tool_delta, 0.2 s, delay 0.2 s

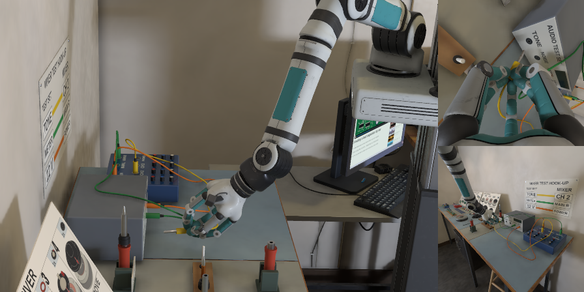R -25 776 1466, -68 73 8, -1 -12 99, 11, tips 0 -14 144, 10 -4 143, 7 10 143, -7 13 144, -12 -5 145. Camera 853, 2 36 93, 100 -5 0

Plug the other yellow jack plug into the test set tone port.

R508494534488501510496t500500499i499501499m500499499r500496498l502503498
